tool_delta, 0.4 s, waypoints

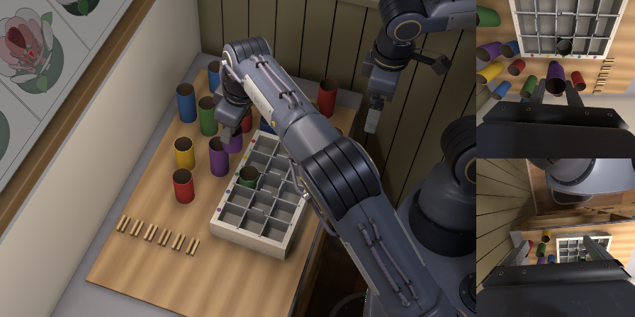R 257 922 776, -1 100 0, -35 0 -94, 110. L -26 1000 777, -14 99 7, -44 0 -90, 39. Base. Camera 1183, -1 82 58, 100 1 0

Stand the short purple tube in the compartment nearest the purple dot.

R500500500500500500500 L551599526500501500495 B500500500
